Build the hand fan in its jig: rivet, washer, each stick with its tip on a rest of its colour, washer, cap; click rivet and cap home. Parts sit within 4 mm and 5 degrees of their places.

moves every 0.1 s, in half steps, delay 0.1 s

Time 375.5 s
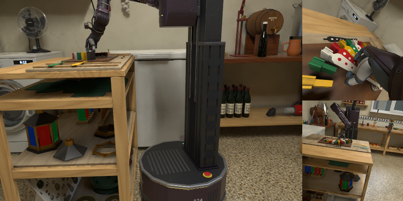C516 R416515558488599491438500579025t513514590i513565591m506537562r492534555l482534549e444426591

R502472498e508474502
R502458494500498500500
R497452480500492500500
R490460459500484500500
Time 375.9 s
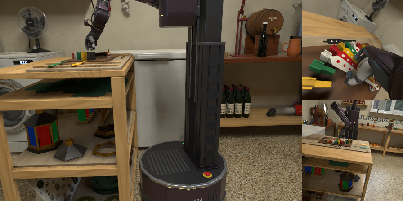C516 R416508556488599490437500577025t513514590i513565591m506537562r492534555l482534549e446421591

R482474431500474502500
R474488401500464502500
R469498382500454500500e492510434
R464500372498450500500e489530443
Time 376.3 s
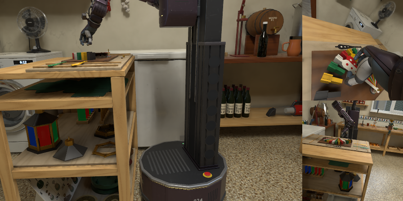C516 R411505540490599488421500562025t513514590i513565591m506537562r492534555l482534549e445421582

R464500370498450502500e485552455
R464500372498450502500e487558457
R464500370498450502500e491560450
R462502368498448502500e495564444
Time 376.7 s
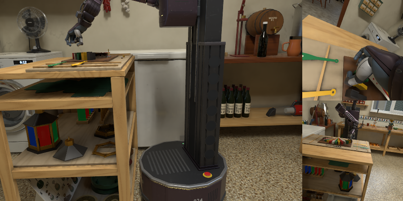C516 R405505518494599485407500536025t513514590i513565591m506537562r492534555l482534549e443430572

R465514374498450500500e498574440
R469530388498456500500
R477546409498466502500
R484554437498476502500
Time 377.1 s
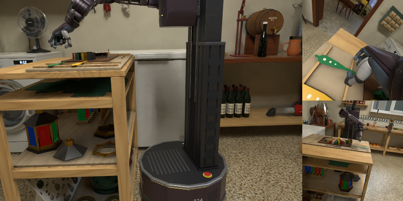C516 R398509495500599484400501506025t513514590i513565591m506537562r492534555l482534549e444444559

R492552464498486502500e511572481
R497540486e506562500
R498526500
hold
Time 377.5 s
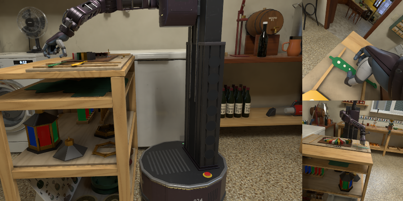C516 R397519488501599483400500497025t513514590i513565591m506537562r492534555l482534549e445455557

hold
hold
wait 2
R502500502
hold
